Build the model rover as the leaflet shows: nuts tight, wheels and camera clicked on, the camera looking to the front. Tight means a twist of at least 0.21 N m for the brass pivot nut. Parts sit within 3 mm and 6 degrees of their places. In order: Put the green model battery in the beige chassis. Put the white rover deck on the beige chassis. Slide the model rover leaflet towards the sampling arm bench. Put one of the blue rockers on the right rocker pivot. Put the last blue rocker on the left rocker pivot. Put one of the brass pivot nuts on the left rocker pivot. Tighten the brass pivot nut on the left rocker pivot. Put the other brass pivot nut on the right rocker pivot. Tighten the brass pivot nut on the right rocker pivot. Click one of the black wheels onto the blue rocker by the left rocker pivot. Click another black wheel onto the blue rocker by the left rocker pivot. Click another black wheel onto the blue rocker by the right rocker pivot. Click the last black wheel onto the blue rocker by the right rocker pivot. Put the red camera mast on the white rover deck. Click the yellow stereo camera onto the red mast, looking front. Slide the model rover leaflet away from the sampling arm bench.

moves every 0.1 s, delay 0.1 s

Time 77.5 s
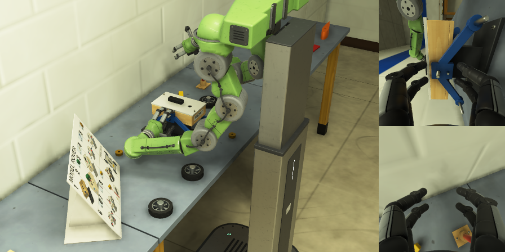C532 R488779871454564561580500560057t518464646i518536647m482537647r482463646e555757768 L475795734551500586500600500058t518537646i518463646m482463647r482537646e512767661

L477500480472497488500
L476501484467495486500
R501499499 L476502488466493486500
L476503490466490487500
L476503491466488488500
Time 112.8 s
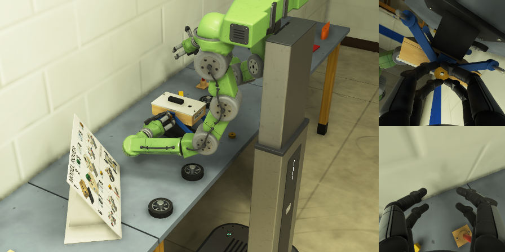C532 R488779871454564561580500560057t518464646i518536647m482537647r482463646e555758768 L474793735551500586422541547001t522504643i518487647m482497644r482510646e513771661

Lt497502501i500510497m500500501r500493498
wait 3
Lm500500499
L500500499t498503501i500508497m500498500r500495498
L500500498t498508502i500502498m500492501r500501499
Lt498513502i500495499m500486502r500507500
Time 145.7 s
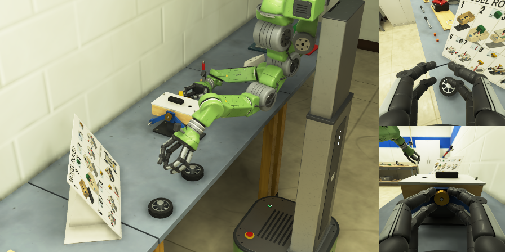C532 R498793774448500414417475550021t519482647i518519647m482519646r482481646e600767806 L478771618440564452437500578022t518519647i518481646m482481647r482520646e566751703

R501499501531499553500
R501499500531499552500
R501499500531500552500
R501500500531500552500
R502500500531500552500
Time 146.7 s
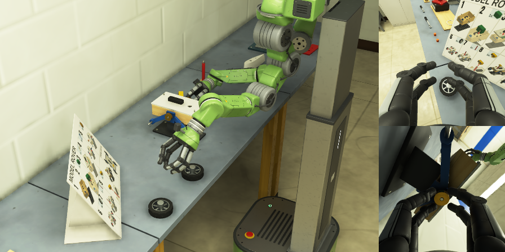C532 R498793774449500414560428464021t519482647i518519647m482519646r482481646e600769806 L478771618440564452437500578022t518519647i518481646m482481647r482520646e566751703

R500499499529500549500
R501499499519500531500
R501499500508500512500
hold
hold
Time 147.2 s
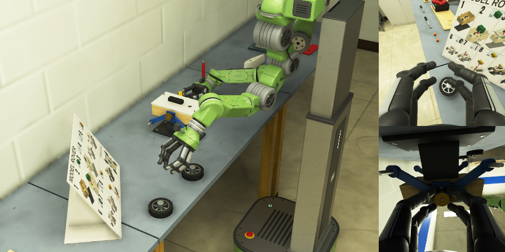C532 R498793774449500414586496449021t519482647i518519647m482519646r482481646e600770805 L478771618440564452437500578022t518519647i518481646m482481647r482520646e566751703

R502500500499500499500t500503500i500497500m500498500r500502500
R501500500498500497500t500505500i500495500m500496500r500504500
R501499500495500492500r500504500
R501499500491500485500t500505500i500495500m500496500r500504500
R502499500483500472500i500499500m500496500r500504500
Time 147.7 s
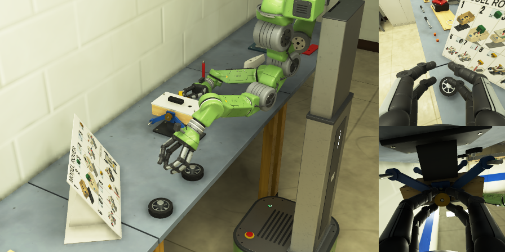C532 R497793773449500414584482449011t519487647i518514647m482515646r482485646e600770805 L478771618440564452437500578022t518519647i518481646m482481647r482520646e566751703

R502499501476500460500i500501500m500496500r500504500
R501499501472500453500t500503499i500496499m500496499r500503499
R501500500472500452500t500506497i500490496m500493497r500507497
R502499500471500452500i500491497r500506497
R502498499471500452500m500494497
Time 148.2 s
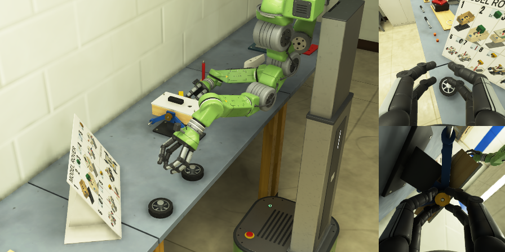C532 R498793774449501414538411476007t519489646i518512646m482512646r482489646e600769805 L478771618440564452437500578022t518519647i518481646m482481647r482520646e566751703

R501499500471500451500t500506498i500490496m500493497r500507497
R501499501471500452500i500490496m500492497r500509496
R501499501471501452500t499507497i500488495m500491496r500511495
R501499501471501452500t499508497i500487495m500490496r500512495
R501499501471500452500
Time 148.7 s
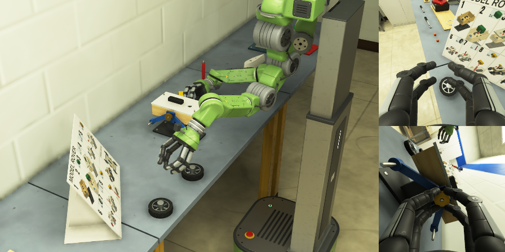C532 R498793773449501414463410522005t519490646i518511646m482511645r482490645e600768806 L478771618440564452437500578022t518519647i518481646m482481647r482520646e566751703

R501499501471500452500
R501499501472500452500
R502499501472501452500
R501499501472501452500r500510496
R501499501471501452500
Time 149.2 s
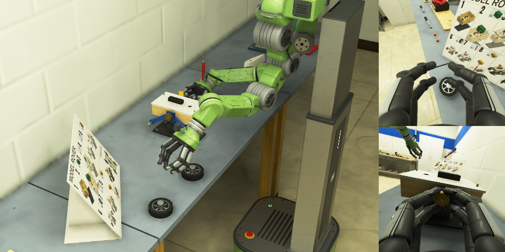C532 R498793773449501414415488551004t519490646i518510646m482511645r482490645e599767806 L478771618440564452437500578022t518519647i518481646m482481647r482520646e566751703

R502499501471500452500
R501499501471500452500e497493501 Le500501500
R501499501471500452500
R502499501472501452500
R502499501472501452500
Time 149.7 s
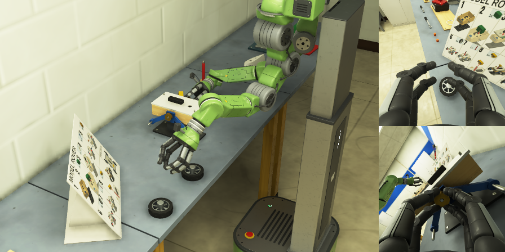C532 R497793773449500414446578532004t519490646i518510646m482511645r482490645e598764806 L478771618440564452437500578022t518519647i518481646m482481647r482520646e566751703

R501499501471500452500
R501500501471500452500r500511495
R501500501472500452500
R502499501472500452500
R502499501471500451500
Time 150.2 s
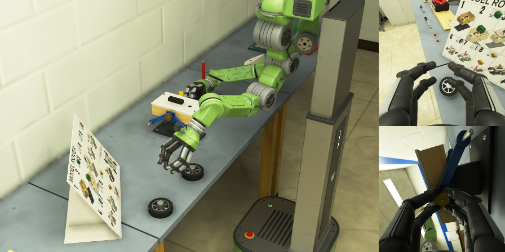C532 R497793773449500414527595484004t519490646i518510646m482511645r482490645e597762806 L478771618440564452437500578022t518519647i518481646m482481647r482520646e566751703

R502500501471500451500
R502500501474500455500
R502500501483500471500
Rt500506498i500491496m500492497r500508497
Rt500507497i500491496m500491496r500510496
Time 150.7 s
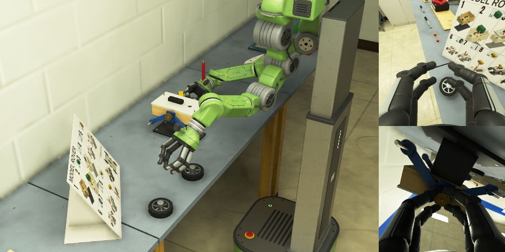C532 R497793773449500414578542454003t519490646i518509645m482511645r482490645e596759807 L478771618440564452437500578022t518519647i518481646m482481647r482520646e566751703

Rm500490496
Rt500506498i500493497m500492497r500508497
R502499501500500501500t500502499i500498499m500497499r500503499
R502499501501500502500t500499500i500501500m500501500r500499500
R501499501504500506500t500498500i500501500m500502500r500499500
R502499501508500513500t500498500i500501500m500502500r500498500
R502499502516500528500t500497500i500502500m500503500
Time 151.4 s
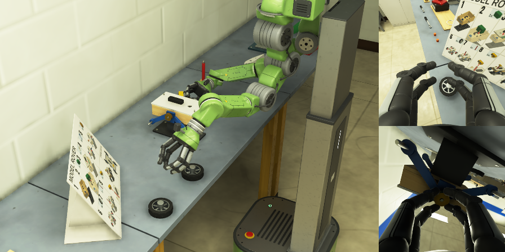C532 R498793773449501414576547455006t519489646i518511646m482512646r482488646e596759807 L478771618440564452437500578022t518519647i518481646m482481647r482520646e566751703

R502499503525499543500t499494500i500504500m500506500r500495500e500502501
R502499502530499551500t499493500i500506500m500507500r500494500
R502500500531500553500t499496500i500506500
R501500499531500552500i500503500m500501500r500498500
R501499500531500552500
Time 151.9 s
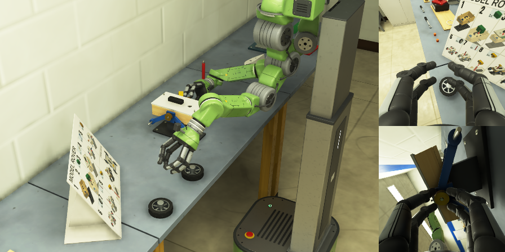C532 R498793774449500414521597488020t518481646i518518646m482519646r482481646e597761807 L478771618440564452437500578022t518519647i518481646m482481647r482520646e566751703

R501499500531500553500
R501499500531500553500m500499501
R501499500531499553500
R501499501531499552500
R501499501531500553500
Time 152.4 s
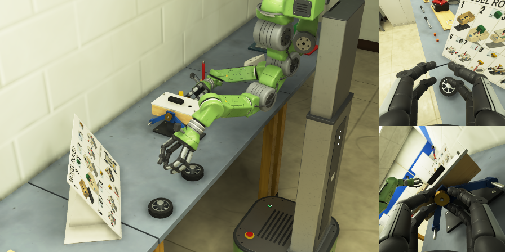C532 R498793774449500414435566539022t518481647i518519646m482519647r482481646e598764806 L478771618440564452437500578022t518519647i518481646m482481647r482520646e566751703

R501499500531500553500
R501499500531500553500
R501499500531500552500
R502500500531500552500
R501499500531499552500
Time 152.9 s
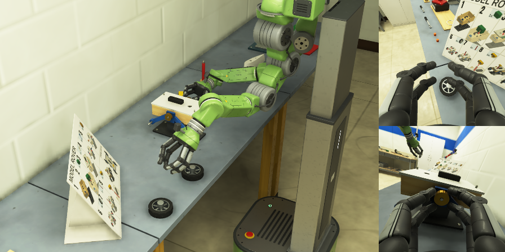C532 R498793774448500414420462548022t518481647i518519646m482518647r482481646e599766806 L478771618440564452437500578022t518519647i518481646m482481647r482520646e566751703

R501499500531499553500
R501499500531500553500
R501500500531500552500
R501500500531500552500
R501499500531500553500
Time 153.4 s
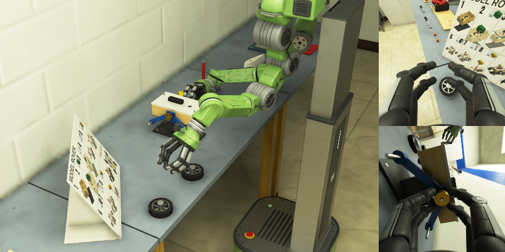C532 R498793774449500414492400505022t518481647i518519646m482518647r482481646e599768806 L478771618440564452437500578022t518519647i518481646m482481647r482520646e566751703

R502499500532500553500
R501499500531500552500
R501499500531500552500
R500499499531500552500
R500499498530500549500
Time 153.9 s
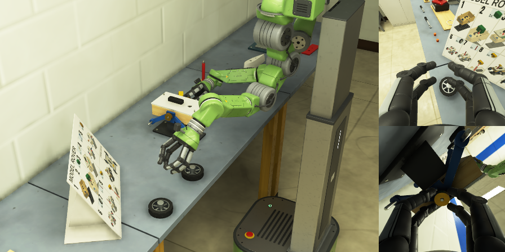C532 R498793774449500414572446457022t518481647i518519646m482518647r482481646e600769806 L478771618440564452437500578022t518519647i518481646m482481647r482520646e566751703

R501500499519500532500
R501499500508500513500
hold
hold
R502500500499500499500t500503500i500498500m500497500r500502500
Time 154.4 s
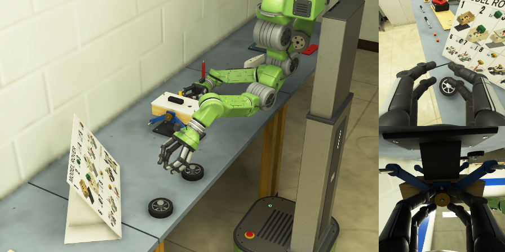C532 R497793773448501414586498448022t518481647i518519646m482518647r482481646e600769805 L478771618440564452437500578022t518519647i518481646m482481647r482520646e566751703

R501500500498500497500t500505500i500496500m500494500r500504500
R501500500495500492500
R501499500491500485500t500505500i500496500m500495499r500504500
R502499500483500473500i500496500m500499499r500504500
R501499501477500462500i500496500r500504500
